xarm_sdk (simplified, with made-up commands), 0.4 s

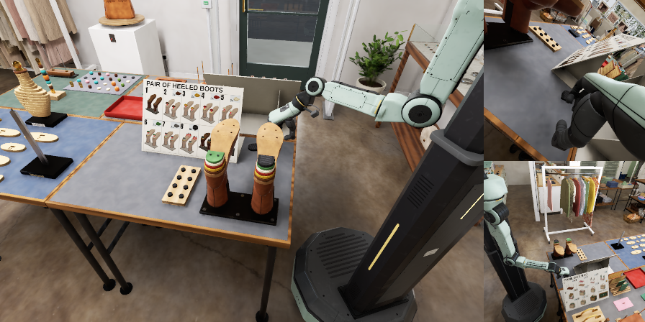R 373 323 64, 0 -1 -100, 32 95 -1, 28, tips 22 23 128, 22 89 130, 8 53 89, -13 48 79. Base. Camera -450 719 714, 73 -21 -65, -27 -96 1
arm.set_servo_cartesian([373.1, 323.2, 63.6, -179.4, 0.0, 161.2])
arm.set_gripper_position(208)
arm.move_thumb(21.6, 23.4, 128.4)
arm.move_index(22.0, 88.9, 129.9)
arm.move_middle(7.8, 52.6, 89.1)
arm.move_ring(-13.3, 48.3, 79.3)
base.move(0.0, 0.0, 0.0)

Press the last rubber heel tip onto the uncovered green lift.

arm.set_servo_cartesian([413.2, 394.8, 42.4, -179.8, 0.1, 171.0])
arm.set_gripper_position(209)
arm.move_thumb(22.1, 24.1, 128.4)
arm.move_index(22.1, 88.1, 129.8)
arm.move_middle(7.8, 52.9, 88.7)
arm.move_ring(-13.2, 48.3, 79.1)
base.move(0.1, 0.0, 0.0)
